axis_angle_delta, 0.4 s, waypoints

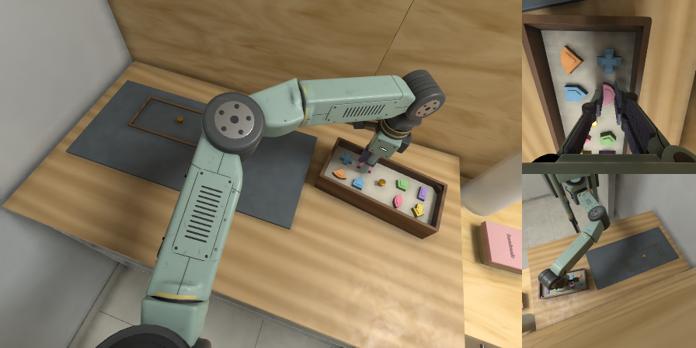R 785 -253 62, 0 0 -100, 99 -15 0, 18. Base. Camera 321 -78 660, 48 12 -87, 33 -94 5

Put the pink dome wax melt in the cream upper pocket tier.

position: 0.0 0.0 -0.1; rotation: -0.88 -0.40 0.25 0.1; gripper: 2.8
base: 0.0 0.0 0.0
